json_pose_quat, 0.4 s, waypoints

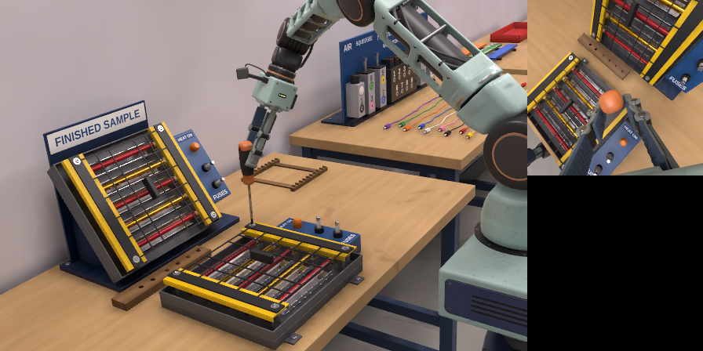R 662 -99 240, 23 40 -89, 85 -52 -1, 33. Base. Camera -240 946 714, 60 -72 -36, -79 -61 -8
{"arm": {"position": [0.662, -0.099, 0.240], "rotation": [0.119, -0.848, -0.474, -0.204], "gripper": 0.033}, "base": [0.000, 0.000, 0.000]}

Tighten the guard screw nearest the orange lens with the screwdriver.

{"arm": {"position": [0.660, -0.096, 0.233], "rotation": [0.086, -0.914, -0.332, -0.215], "gripper": 0.000}}
